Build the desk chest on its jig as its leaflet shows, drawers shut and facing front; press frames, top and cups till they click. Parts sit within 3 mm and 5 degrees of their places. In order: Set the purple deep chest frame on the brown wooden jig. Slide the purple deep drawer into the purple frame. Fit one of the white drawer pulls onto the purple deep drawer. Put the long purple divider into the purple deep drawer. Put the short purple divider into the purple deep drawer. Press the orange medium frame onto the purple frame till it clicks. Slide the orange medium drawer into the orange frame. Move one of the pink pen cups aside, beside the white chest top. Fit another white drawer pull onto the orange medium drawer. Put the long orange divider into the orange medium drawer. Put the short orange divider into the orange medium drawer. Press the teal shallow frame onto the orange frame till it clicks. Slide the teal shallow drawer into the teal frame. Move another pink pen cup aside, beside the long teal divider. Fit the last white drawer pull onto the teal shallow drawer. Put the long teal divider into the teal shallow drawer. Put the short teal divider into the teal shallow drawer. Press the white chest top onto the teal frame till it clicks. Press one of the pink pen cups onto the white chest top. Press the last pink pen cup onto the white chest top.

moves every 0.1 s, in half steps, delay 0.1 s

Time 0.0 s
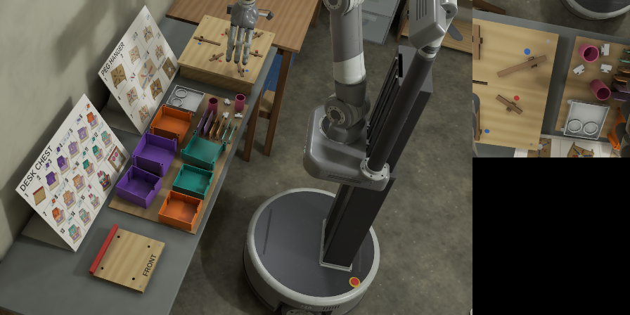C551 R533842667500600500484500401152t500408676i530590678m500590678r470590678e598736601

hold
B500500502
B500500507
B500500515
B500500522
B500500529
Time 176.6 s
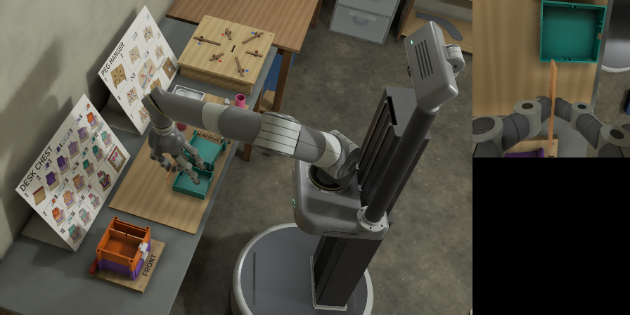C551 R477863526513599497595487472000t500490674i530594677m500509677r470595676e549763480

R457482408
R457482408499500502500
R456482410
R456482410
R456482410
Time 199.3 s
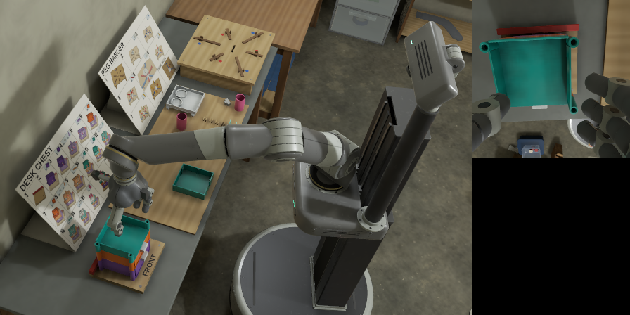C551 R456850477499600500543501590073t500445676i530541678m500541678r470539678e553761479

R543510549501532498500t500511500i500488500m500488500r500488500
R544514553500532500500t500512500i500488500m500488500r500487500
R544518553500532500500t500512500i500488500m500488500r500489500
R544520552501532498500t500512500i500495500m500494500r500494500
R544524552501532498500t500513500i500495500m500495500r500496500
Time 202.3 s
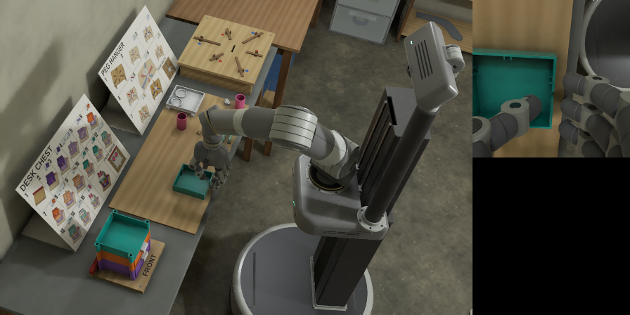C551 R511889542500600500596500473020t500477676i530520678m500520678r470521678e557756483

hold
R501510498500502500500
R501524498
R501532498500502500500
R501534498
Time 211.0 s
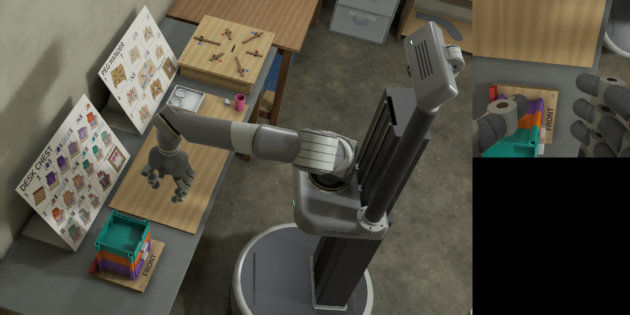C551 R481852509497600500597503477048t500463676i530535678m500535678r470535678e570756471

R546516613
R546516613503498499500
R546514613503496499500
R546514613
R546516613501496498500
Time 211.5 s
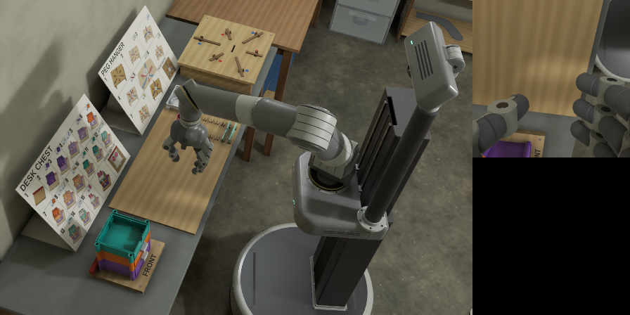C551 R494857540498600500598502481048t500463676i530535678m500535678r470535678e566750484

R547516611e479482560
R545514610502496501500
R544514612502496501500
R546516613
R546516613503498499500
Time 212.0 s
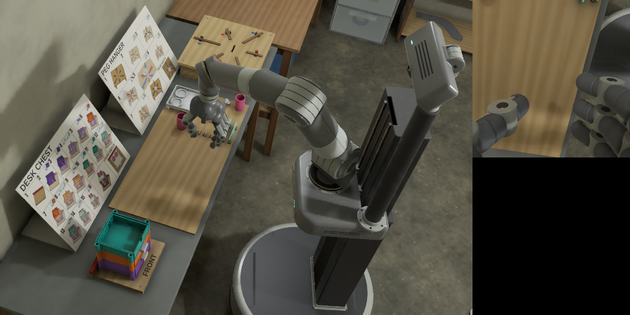C551 R507861572499600499599501484048t500463676i530535678m500535678r470535678e558747503

R547514611503496499500
R547514611502496501500
R544514612500496500500
R544514612500496500500
R544514612502496501500
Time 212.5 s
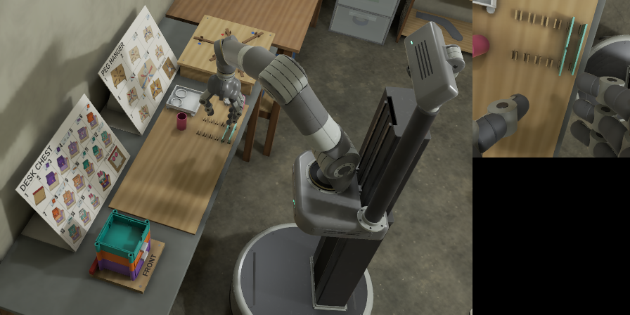C551 R520866603499600499599500488048t500463676i530535678m500535678r470535678e548750524

R547514611
R547516611503498499500
R545520610503496499500
R539526597
R532528577502498501500
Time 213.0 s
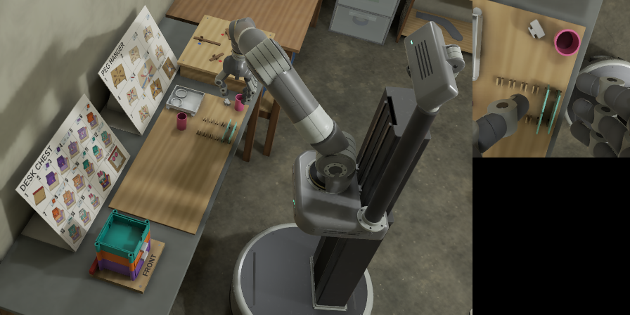C551 R533871634500600499600500492048t500463676i530535678m500535678r470535678e542758549

R518532548
R506534522
R502534505
R500532500
R498520499502500501500
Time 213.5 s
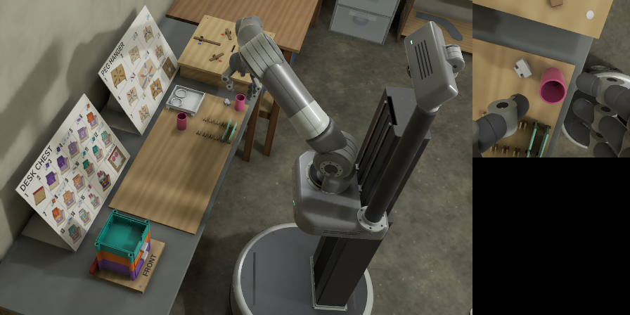C551 R537880643500600499600500492048t500463676i530535678m500535678r470535678e539764557

hold
hold
hold
R503510499500498500500
R503520499500496500500
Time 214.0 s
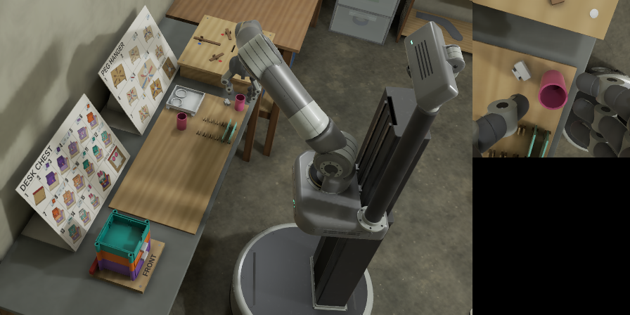C551 R537882643500600500600500493048t500463676i530535678m500535678r470535678e539765557

R503532499500496500500
R500538500
R500532500
R500520500
R500510500
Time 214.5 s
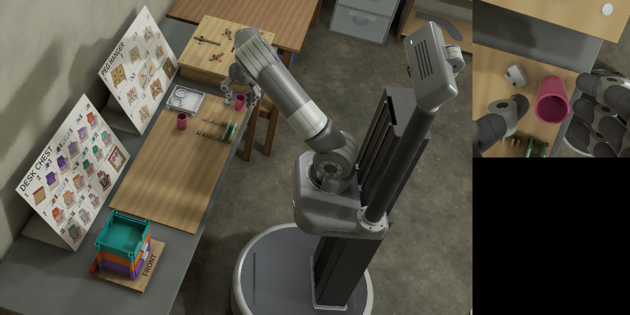C551 R537891643500600500600500495048t500463676i530535678m500535678r470535678e537768560

hold
hold
hold
Rt500505500i500495500m500496500r500495500
hold
Rt500505500m500496500
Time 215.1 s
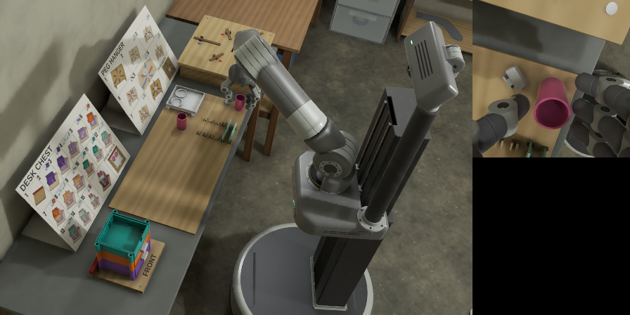C551 R537892643500600500600500495043t500466676i530531678m500532678r470532678e537768560

Rt500505500i500495500m500496500r500496500
Rt500505500m500496500r500496500
Rm500496500
Rt500509497i500496499m500496499r500496499
Rt500519493i500492497m500491497r500492497
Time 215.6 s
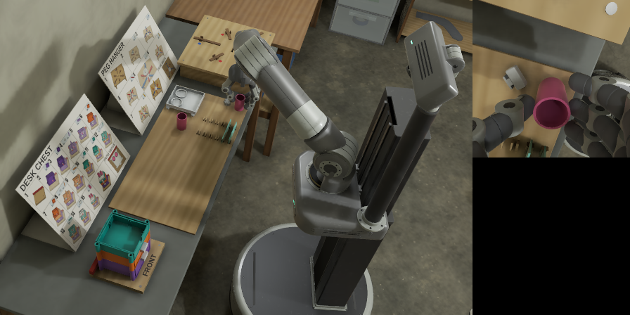C551 R537891643500600500600500495034t500471676i530526678m500528678r470526678e537768560

Rt500523491i500489497m500488497r500490497
Rt500516494i500494498r500494498
Rt500510497i500497500m500486497r500497500
Rt500503500i500502501m500486497r500501501
Rt500500501i500504502m500488498r500503502
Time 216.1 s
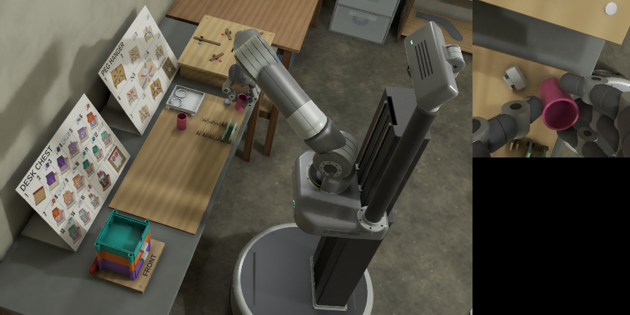C551 R537891643500600500600500495032t500478674i530518675m500533679r470518675e537768560

R501496498t500498501i500505502m500490498r500505502
R501486498t500499500i500505501m500492498r500505501
R499472497t500499500m500494498r500504501
R496462494500498500500m500495499
R491464484500492500500i500502501r500502501
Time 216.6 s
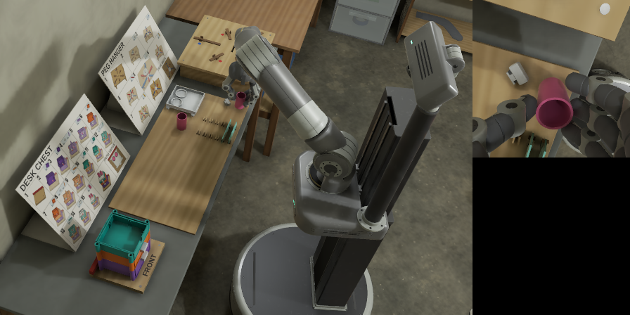C551 R537886642500600500600500496034t500473675i530524677m500530678r470524677e538765558

R483472472500488500500i500501501m500494499r500501500
R477486459500484500500t500503500
R472502450500480500500t500502500i500499500m500495499
R476512458500482500500m500496499
R484520475498490499500
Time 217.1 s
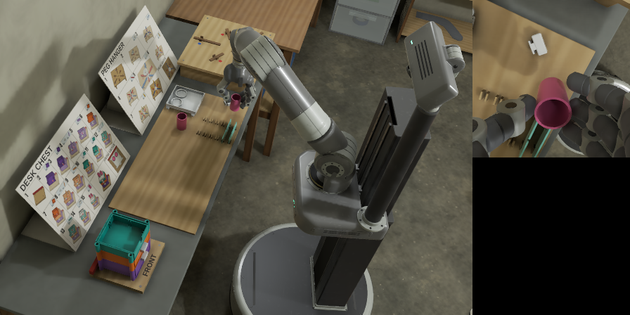C551 R531883632500600501599500511034t500472676i530524678m500529678r470525677e540760549

R494526489498496499500t500502499i500501500m500497499
R497528497500498500500t500501500
R501520498
Rr500501501
R500502500m500498500
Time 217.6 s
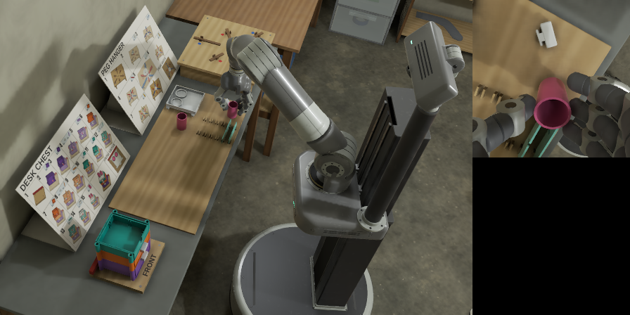C551 R530889630500600500599500513034t500471676i530525678m500529678r470525678e538762550

Rr500501500
hold
R500502500
R500508500
R500512500
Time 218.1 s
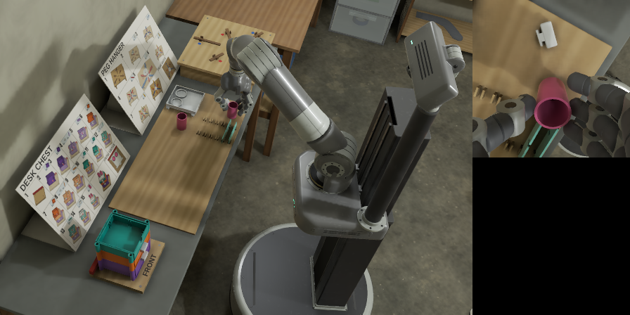C551 R530890630500600500599500513035t500472676i530525678m500529679r470526678e538763551

R500510500
R500506500
hold
R500502500
hold
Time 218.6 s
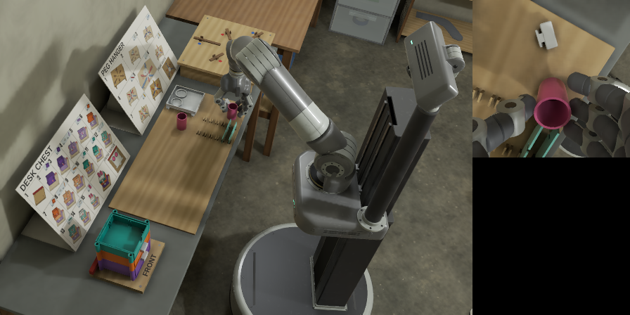C551 R530892630500600500599500513034t500472676i530525678m500529679r470526678e537763551

hold
Rt500501500m500499500
R500498500t500501500m500499500
Rt500498500i500502500m500502500r500502500
Rt500497500i500503500m500503500r500503500
Rt500495500i500505500m500504500r500505500
Rt500492500i500508500m500507500r500508500
Rm500504499r500506500
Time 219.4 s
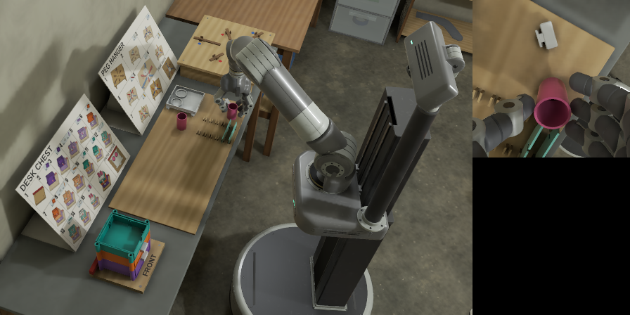C551 R530891630500600500599500513042t500468677i530529678m500533679r470530678e537763551

Rt500496499m500501499
hold
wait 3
R500498500
R500494500
R500484500
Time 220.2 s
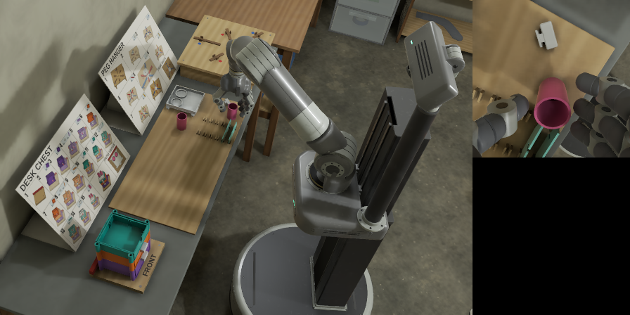C551 R530891630500600500599500513049t500463676i530535678m500535678r470535678e538763551

R501466498
R501458498
R500462500
R499476502
hold
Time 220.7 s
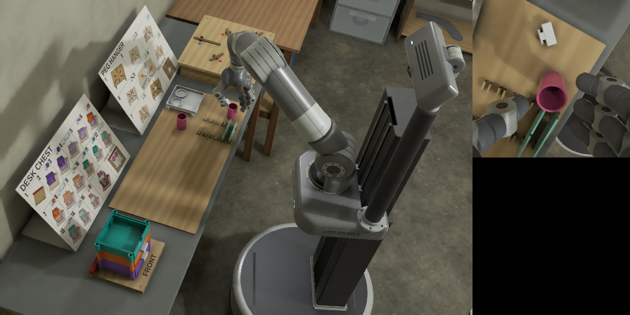C551 R530882630500600500599500513049t500463676i530535678m500535678r470535678e541759548

R500498500
hold
hold
R500488500t500508500i500495500m500492500r500492500
R499478504500498500500t500510500m500490500r500490500
R497476512500492500500t500505500i500495500m500495500r500495500
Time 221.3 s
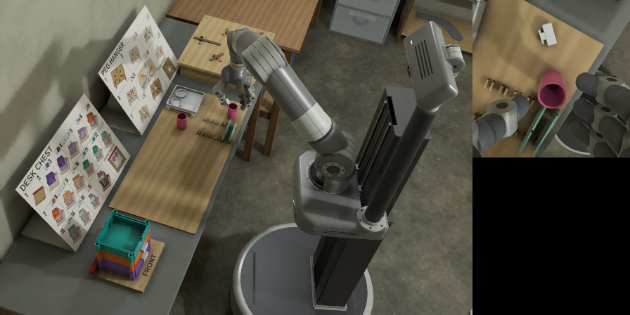C551 R530880630500600500599500513042t500466676i530533678m500531678r470531678e542758547

R496486522500488500500t500505500i500495500m500496500r500496500
R490504537500480500500i500495500
R487522549500472500500t500508498i500497499m500496499r500496499
R484540556500470500500t500501500i500498500m500499500r500499500
R485550554500470500500t500508498i500496499m500496499r500496499
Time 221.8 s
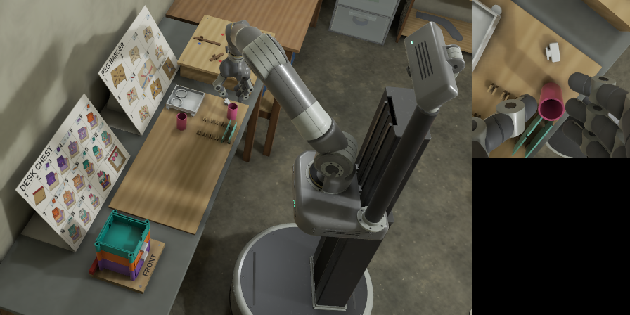C551 R527881640500600500595500532027t500474675i530526678m500525677r470525677e540763557

R489546539500476500500t500498501i500499501m500500501r500501501
R493540523502486501500
R496532509
R499526502
R500514500
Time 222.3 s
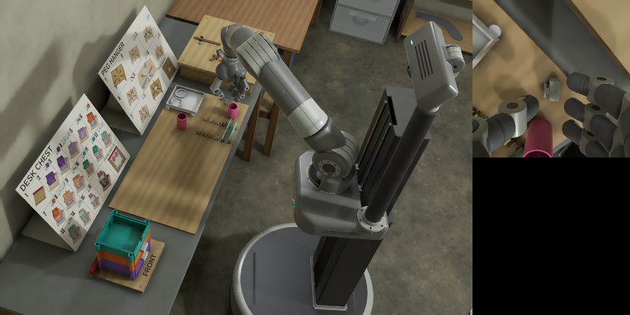C551 R525892648501600500589500546028t500474676i530525678m500525678r470525678e538771565

hold
hold
hold
R500508500499500502500
R503518499
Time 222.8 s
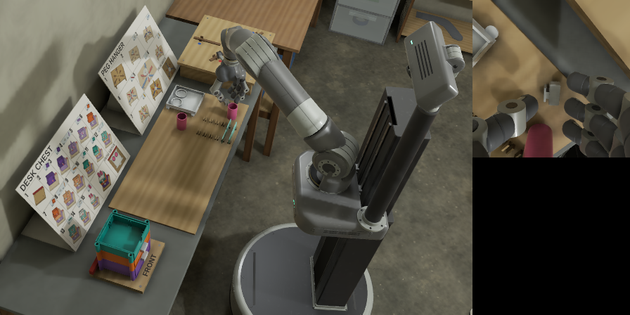C551 R525893648500600500589500545028t500473676i530525679m500525678r470525678e538771566

R503524499
R500524500
R500520500
R500514500
R500508500
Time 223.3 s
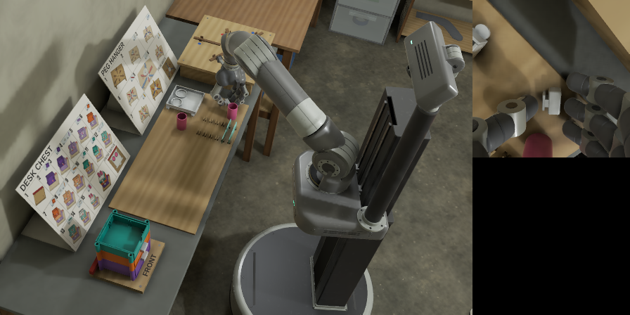C551 R525899648500600500589500545028t500473676i530525679m500525678r470525678e537773567

hold
Rm500501500
hold
Rt500504500i500495499m500496500r500496500
Rt500505500i500494499r500495500
Ri500494500m500495500
Rt500505500i500495500m500495500r500495500
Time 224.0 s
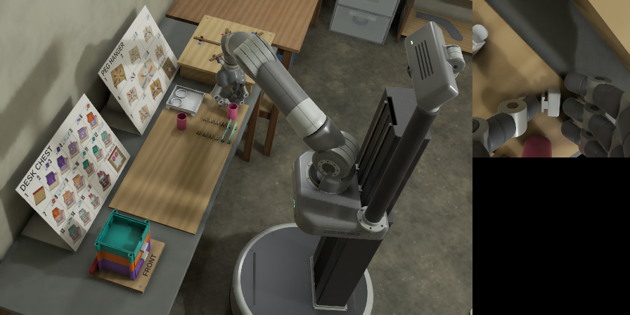C551 R525899648500600500589500545023t500476676i530521678m500522678r470522678e537774568

Rt500505500m500496500r500495500
Rt500507498i500497499m500497499r500497499
Rt500519491i500491496m500490496r500491496
Rt500530485i500486494m500483493r500486494
Rt500526487r500489495
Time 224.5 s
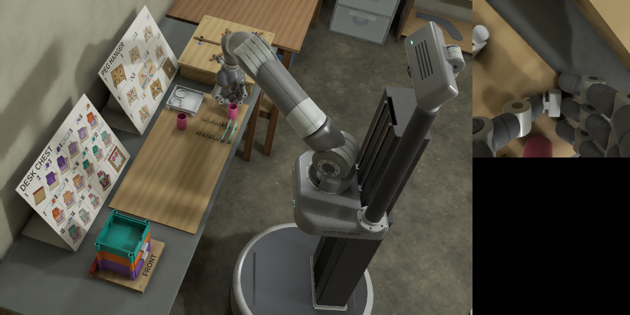C551 R525900648499600500589501545015t500482674i530512676m500520678r470513676e537774568

Rt500523489m500480493r500493497
Rt500518492i500497500m500479494r500498500
Rt500515493i500500501m500480494r500500501
Rt500513494i500501501r500502501
R503504499t500510496i500503501m500482495r500503501
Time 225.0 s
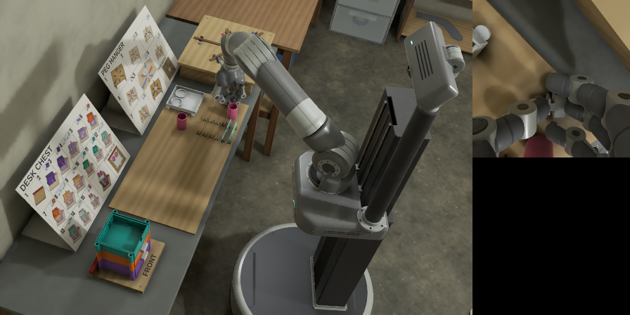C551 R525899648499600500589500545014t500486673i530503673m500524678r470505673e537774567

R503492499t500508497i500504502m500484496r500504502
R501476498t500507498i500504502r500504502
R498450493500502500500m500480493
R495430485t500506498m500484495
R490420466500504500500t500505499i500502501m500486496r500502501
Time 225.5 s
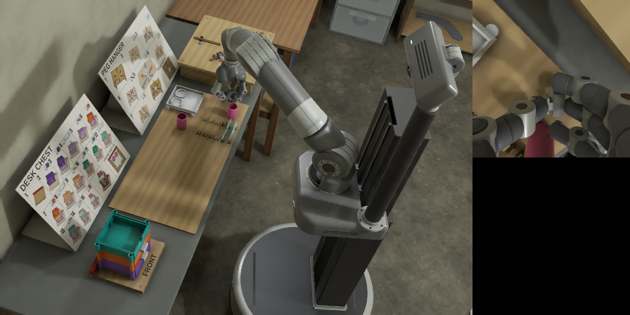C551 R525889646499600500590500545015t500484674i530508675m500523679r470509675e539768563

R482422446498506499500t500503499i500503501m500487496r500502501
R475432426498508499500t500502500m500488497r500503502
R471444414498510499500t500501499i500504501m500490497r500503501
R470456407499512497500t500501499i500503501r500503501
R469466404499512497500t500501500i500503502m500493498r500503501
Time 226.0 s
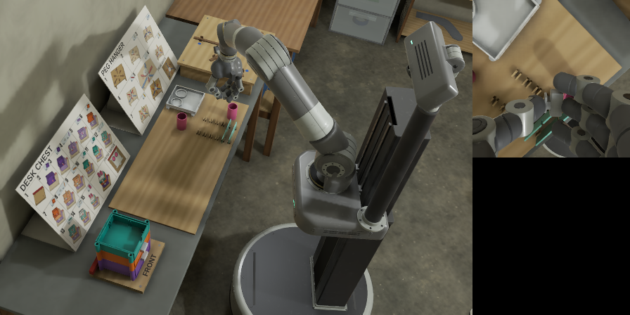C551 R518872625499600500593501537017t500481676i530512676m500521679r470513677e545754543

R468474401498510499500i500502501m500491498
R468480401498510499500t500506498i500499500m500490497r500499500
R466484399498512499500t500507497
R466486399498512499500t500506498m500493498r500499500
R468486400499512497500t500505499i500501500
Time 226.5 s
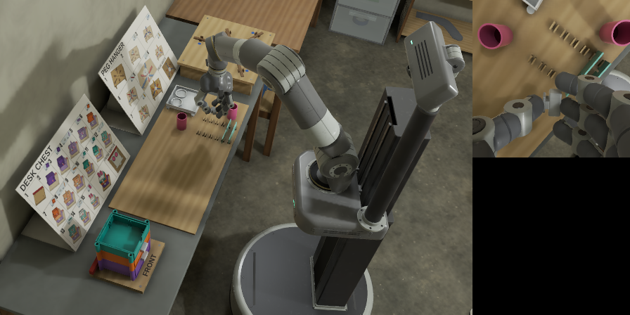C551 R509866598499600500597501526016t500480676i530512677m500520679r470513677e552747523

R468486401499512497500t500503499m500493498r500501500
R466486399498510499500m500494498
R466486399498510499500t500503499r500502500
R468486400498512499500t500502499m500495498
R468486401498512499500t500503499m500494498
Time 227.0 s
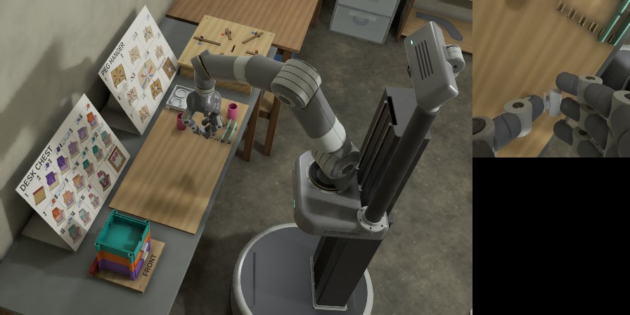C551 R500862570499600500599501515017t500479676i530513677m500520679r470515677e560744507

R468486401498512499500t500504499m500493498r500499500
R466486401500512500500t500507498i500499500m500492498r500498500
R466486401500510500500
R468486401498510499500
R468488401498512499500t500504498m500493497
